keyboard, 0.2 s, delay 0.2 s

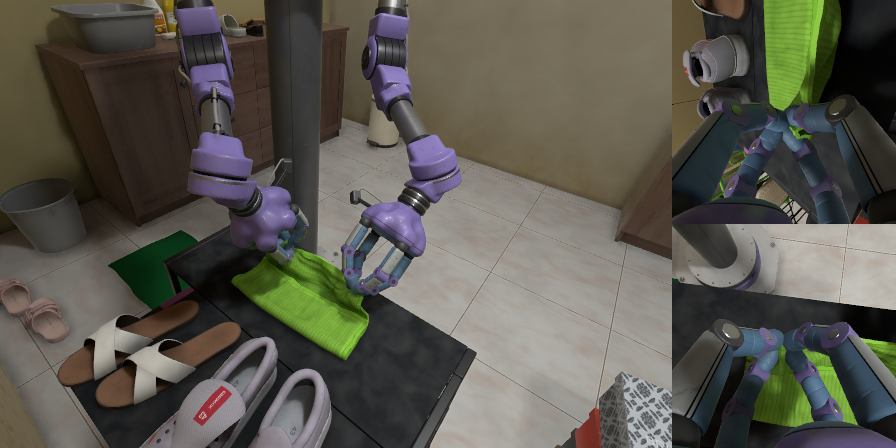R -83 495 583, 30 85 43, 29 35 -89, 3, tips 0 -13 175, 11 0 174, 2 10 173, -12 -6 174. L 61 495 466, -54 68 -49, -25 43 87, 5, tips 0 14 175, 6 2 170, 1 -11 173, -11 -3 173. Camera 572, 3 60 80, 100 -5 0

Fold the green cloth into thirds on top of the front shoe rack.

R> a13 f8 s17 k2 q1 j1 x3 L> a12 f8 s17 i1 e1 x5
